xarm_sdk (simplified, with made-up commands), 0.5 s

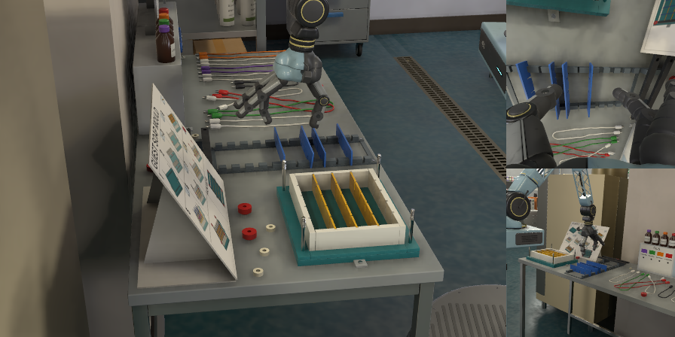R 650 92 1014, 15 3 -99, 97 20 15, 93, tips 0 -65 176, 30 124 157, 0 52 178, -30 124 157. Base. Camera 571 1829 1736, 9 -89 -44, -100 -9 -2
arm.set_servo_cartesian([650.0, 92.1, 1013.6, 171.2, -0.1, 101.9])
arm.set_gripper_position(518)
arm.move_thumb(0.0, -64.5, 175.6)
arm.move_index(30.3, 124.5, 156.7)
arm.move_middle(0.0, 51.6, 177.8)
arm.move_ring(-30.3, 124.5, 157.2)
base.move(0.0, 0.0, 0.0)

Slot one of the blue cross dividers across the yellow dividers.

arm.set_servo_cartesian([670.7, 61.5, 970.4, 170.6, 0.1, 102.1])
arm.set_gripper_position(311)
arm.move_thumb(0.0, -47.3, 175.8)
arm.move_index(30.3, 125.2, 156.6)
arm.move_middle(0.0, 29.1, 177.9)
arm.move_ring(-30.3, 124.7, 157.0)
base.move(-0.1, 0.0, 0.0)
